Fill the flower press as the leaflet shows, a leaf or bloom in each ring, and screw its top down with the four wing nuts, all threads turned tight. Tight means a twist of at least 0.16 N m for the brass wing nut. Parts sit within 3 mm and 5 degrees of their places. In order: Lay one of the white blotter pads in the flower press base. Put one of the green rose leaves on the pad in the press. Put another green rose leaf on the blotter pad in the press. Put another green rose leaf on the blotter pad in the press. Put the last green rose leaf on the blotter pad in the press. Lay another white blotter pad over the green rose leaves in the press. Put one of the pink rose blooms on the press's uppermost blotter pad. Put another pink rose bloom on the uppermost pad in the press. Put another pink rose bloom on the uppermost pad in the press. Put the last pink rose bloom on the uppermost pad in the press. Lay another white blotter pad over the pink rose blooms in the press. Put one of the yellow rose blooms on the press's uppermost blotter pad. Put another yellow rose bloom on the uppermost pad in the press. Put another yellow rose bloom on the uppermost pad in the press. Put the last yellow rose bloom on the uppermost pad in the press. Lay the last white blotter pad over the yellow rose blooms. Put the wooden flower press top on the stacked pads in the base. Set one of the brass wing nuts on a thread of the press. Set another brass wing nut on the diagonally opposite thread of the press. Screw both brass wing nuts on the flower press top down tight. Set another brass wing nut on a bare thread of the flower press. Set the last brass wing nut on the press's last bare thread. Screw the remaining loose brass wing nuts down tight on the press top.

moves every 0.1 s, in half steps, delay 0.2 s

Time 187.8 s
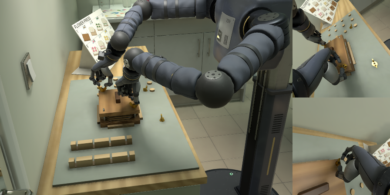C527 R451635541507600497409508540010t518529607i519565608m506543568r490542559l478540554e493571609 L484634504504600492545491411010t518470606i518436608m506456567r490459560l478460554e540584424

R498498500500406492500m500500503r500500502 L500498498496404494500i500501500r500500502
R498502500502408492500r500500502l501500502 L500500500496406492500r500500502l500500502
R496502502504410492500i500499500r500500501 L500500500498410492500r500500502
R496500500504412494500l500500502 L502500500498410492500e464510542
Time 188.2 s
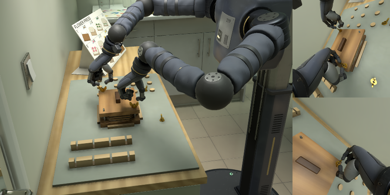C527 R451633541513599505406514470009t517530607i518564607m507543573r490540565l478540557e496570621 L485633503513599495591486462009t518470606i517436608m506457574r490459564l478460558e539586425

R498500498504410494500 L504500500500408492500r500501501l501501501
R500500498506408496500l500499501 L504500500502408492500e466512549
R500500496508404498500 L504502500502404490500e464484542
R500500496508400498500 L504500500504402490500e460450538
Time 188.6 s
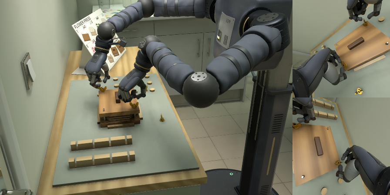C527 R450633541511598517446520418008t517530607i518564607m507543574r490540566l478540559e496572622 L485633504518598507594481529009t518470606i518436608m506457574r490459566l479461559e532589434

R502506498510396500500 L504506500506396492500e461430534
R504516498510390502500l501500500 L504516502508390494500e467430531
R502522498506438502500 L500520500e483454517
R498524500502530502500 L498522498502530498500e504480490
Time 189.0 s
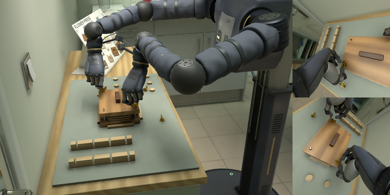C527 R449634541492596526527527408008t517530607i518564607m507543574r490540566l478539559e493575608 L486634505511596525538473588009t518470606i518436608m506457574r490460566l479461559e523577443

R498518504502592502500 L498516498500592498500e517486469
R500506504500608500500 L500506498500608500500e522490463
R500500502500606500500 L500500500500606500500
R500500502500602500500 L498500500500602500500
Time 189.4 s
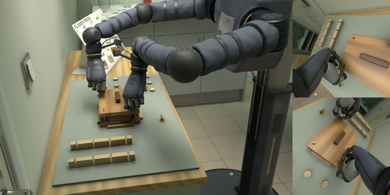C527 R450639541500595530501530405008t517530607i518564607m507543574r490540566l479539559e494575613 L485638504519596522560471574009t518470606i518436608m506457574r490460566l479461559e525573438

R500500502500602502500 L496500500502602500500
R500500502500602502500 L496500502502602500500t499499500i500500499
R500500504498600500500e502514504 L498498502500600500500e519492475
R502500504498602500500 L498498502500600500500
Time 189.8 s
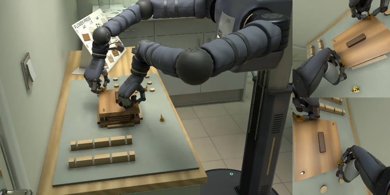C527 R450639541518595524440530426008t517530607i518564607m507543574r490540566l479539559e495572617 L485639504529595505594470519009t518470607i518436608m506457574r490460566l479461559e529572433

R502500504500606500500 L496500504502604500500i500501499
R502500504500606500500t501500499 L498500504502606500500e500498500
R504500502500606500500 L500500502500606500500t499499499i500501500
R504500502500606498500 L500500502500606500500i500502500
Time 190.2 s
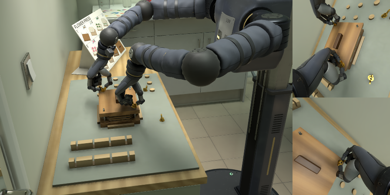C527 R451638541529596500404529499009t517530607i518564607m507543574r490540566l479539559e494574614 L485639503523595481574470440009t518470607i518436608m506457574r490460566l479461559e532571430

R504502502500608498500e490498450 L500500504502608500500
R504500500500610500500 L502500504500610500500t499498499
R504500498502612500500i500500501e496506450 L502498502500614500500
R504498500500586500500i500499501 L502498504500588498500i500500499
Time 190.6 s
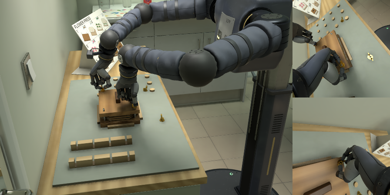C527 R451639541522595480428530562009t518530606i518564607m507543574r490540566l479539559e493575607 L484639503505596471517470406009t518471607i518437608m506457574r490460566l479461559e530573432

R500492498500498500500 L500492502500500500500i500500499
R498486500500418500500t500501500 L500484498498420500500i500499500e519480471
R498478502500390500500 L502478496498392500500e523472467
R500478502500390500500i500500499 L502480498500390500500t500501500i500500501e523474469
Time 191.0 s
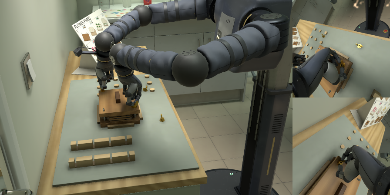C527 R451638540514596474456529585008t518530606i518563609m507543574r490540566l479539559e492575604 L483638504494596472480471406008t517469606i518437607m506457574r490460566l479461559e528573434

R498486500500392500500 L500486498500392500500e517474477
R496492498500394500500 L500490496500394498500e507474488
R496494498500396500500 L500494496500396500500e504472496
R498496500498398500500 L502498498500398500500
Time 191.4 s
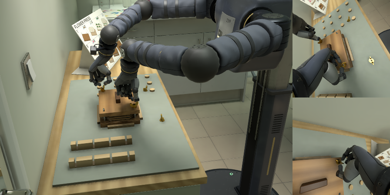C527 R451634541528596490410529533007t518531606i518563608m507543574r490540566l479539559e493572611 L484634503514596474548470417008t517469606i518436608m506457574r490460566l479461559e531569430

R500498500498400500500 L504500500500398500500
R498500498500398500500 L502500500500396500500
R498502498500396500500 L502500498500394500500e479496527
R500500496500394500500 L502500500500394500500
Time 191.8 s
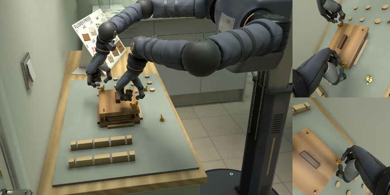C527 R451633541525596515418530452007t518531606i518563608m507543574r490540566l479539559e495573618 L485633503529596495594471484008t517470606i518436608m506457574r490460566l479461559e531565431

R500500496500394500500 L502500500498394500500
R500502498500392500500 L504502500498392498500e472510539
R502502498498390500500 L504504502500390498500
R502512498500386500500 L504512504500388500500e476518539
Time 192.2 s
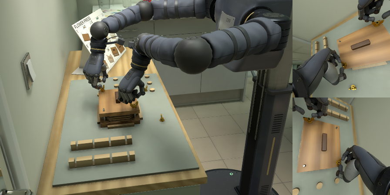C527 R450633541507595529478530407007t518531606i518563608m507543574r490540566l479539559e494576613 L485633504523596518576471558008t517470606i518436608m506457574r490460566l479461559e525566438

R502520498500396500500e492512448 L504520502498396500500e482522537
R502514498500438500500 L500512500498438500500
R500502500500480500500 L500504500500480498500
hold
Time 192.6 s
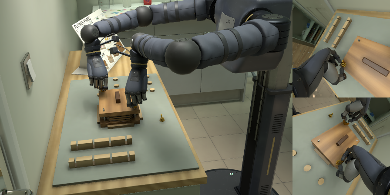C527 R449636540486596526545529416007t518531606i518563608m507543574r490540566l479539559e493578606 L485636505505596528519471594008t517470606i518436608m506457574r490460566l479461559e522570444

R500498502500500500500
R500500500
R500502500500512500500 L500502500500512500500
R498512502500554500500 L498510500500554500500
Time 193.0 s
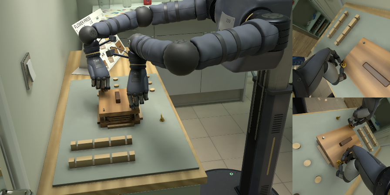C527 R449636541484596524553529420007t518531606i518563608m507543574r490540566l479539559e493578604 L485636505504596529510471595008t517470606i518436608m506457574r490460566l479461559e521571445

R496518504500594502500 L498516500502594502500e515488473
R498510504500608502500e508494550 L498510500502608502500
R498502504500608500500e508484544 L498502500500608500500
R498502502500606500500 L498502500500606500500t500500501
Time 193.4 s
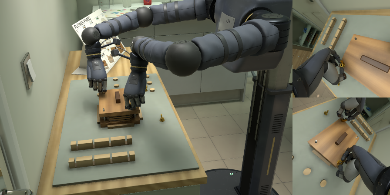C527 R449639541497595530509530405008t517531606i518563607m507543574r490540566l479539559e494579612 L485638504516596524554471579009t517470606i518436608m506457574r490460566l479461559e524568440

R498502504500606500500t500499500 L498502500500604500500
R500500504498606500500 L496502502500604500500e521496469
R500500504498606500500e502496508 L496500502500606500500i500501499
R502500504500604500500t501500501e502502500 L498500504500604500500t500499500e515490481
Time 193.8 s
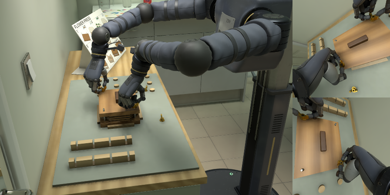C527 R450639541519595523437530428008t517530606i518563607m507543574r490540566l479539559e495576618 L485638504529596504594470516009t518470607i518436608m506457574r490460566l479461559e529567433

R502500504500602500500i499500501e500500494 L498500504500602500500e508486490
R502502504500602500500 L498500504502602500500
R502502502502602500500 L500500504502602500500
R504502502502602498500 L500500502500600502500
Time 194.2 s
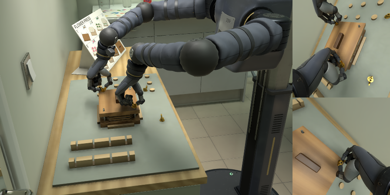C527 R451639541529596501404529493009t518530607i518563608m507543574r490540566l479539559e495576615 L485639503524595482577470444009t518470607i518436608m506457574r490460566l479461559e531565431

R504502502500602500500t500501499e492506458 L500500502500602502500t499498499e489512514
R504500500500604500500 L500498504500606500500
R504500498500608500500 L502500502500608500500i500501500
R504500498500608500500e498514450 L502500502500610500500e475516531
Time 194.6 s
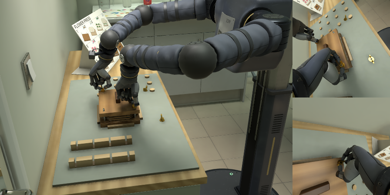C527 R451639541524596483422529555009t518530607i518563608m507543574r490540566l479539559e493578608 L484639503507596471525470408009t518470607i518436608m506457574r490460566l479461559e529567432

R502496498500544500500i500500499 L500494502500546498500
R498488500500452500500 L498488500500452498500t499498499
R498482502500402500500 L498482498498402500500e521472469
R498478502500392500500 L500478498498394500500t500499499e523464469
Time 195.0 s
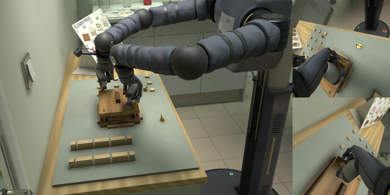C527 R451638540511596473464529589008t517530606i518564608m507543574r490540566l479539559e493579602 L483638504492596472471471409008t518470607i518437608m506457574r490460566l479461559e527570436

R498482500500394500500 L500482498500396500500t500501500e517466479
R496488500500398500500 L500488496500398500500
R498494500500400500500 L500492496500398500500
R498494498498400500500 L502496498500398500500e504504496
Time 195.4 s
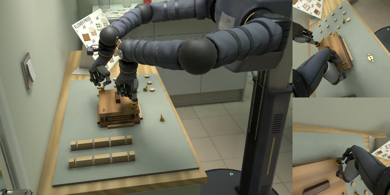C527 R451634541527596490411529535008t518530606i518564608m507543574r490540566l479539559e494575612 L484634503514596474545470416007t517469606i518437608m506457574r490460566l479461559e531562431

R498498498498398498500 L504500498500398500500e502546494
R498500498500398500500 L502500498500398500500
R498500498500396500500 L502500498500396500500
R498500498500396500500 L502500500498394500500
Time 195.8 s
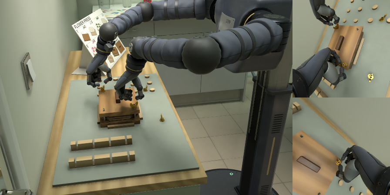C527 R451633541528596509409530472008t518530606i518564608m507543574r490540566l479539559e495575617 L485633503527596489588471463008t517469606i518437608m506457574r490460566l479461559e532566430

R500500498498396500500 L504500502498394498500
R502500498500394500500e495506478 L504500502500394498500
R500500498500392500500 L504502500500392500500e474498537
R502506496500388500500 L504508500498388500500
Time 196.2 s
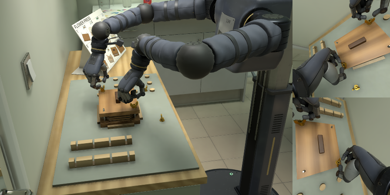C527 R450633541511596527465529411008t518530606i518564608m507543574r490540566l479539559e495578615 L485633504526596514584471546008t517469606i518437608m506457574r490460566l479461559e527569436

R502516498500386500500 L502516502498386498500
R500522500500428500500 L502522502500430498500
R498524500500520500500e502504506 L500524500500522500500
R500518502500588502500e508500542 L500518498500588500500
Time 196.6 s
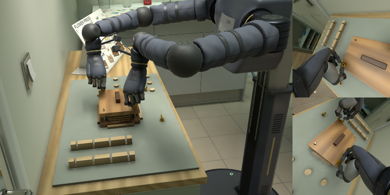C527 R449635541489596528535530411008t518530606i518564608m507543574r490540566l479539559e493580607 L485635505509596528530471591008t517469606i518437608m506457574r490460566l479461559e522572443

R500508504500608502500e510498550 L500506500500606500500
R498504506500608500500e510494544 L498502502500606500500i500499500
R498502504498604500500 L498502500500604500500t500500501i500500501
R500502504500602502500t501500501i500499501e503478524 L498502500500602500500i500501500
